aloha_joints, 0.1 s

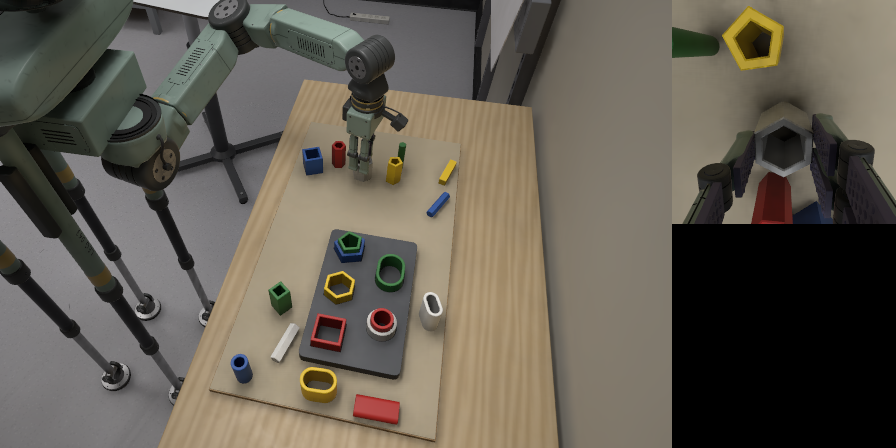R joints -77 106 76 107 70 98 -18, 651 158 68, 0 0 -100, -27 -96 0, 39. Torso joints 587. Base. Camera 724 -618 820, -10 61 -79, 98 17 0
[-1.341, 1.854, 1.332, 1.871, 1.228, 1.707, -0.315, 0.33, 0.587, 0.000, 0.000, 0.000]

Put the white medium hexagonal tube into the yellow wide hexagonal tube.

[-1.340, 1.859, 1.326, 1.866, 1.222, 1.713, -0.314, 0.25, 0.587, 0.000, 0.000, 0.000]
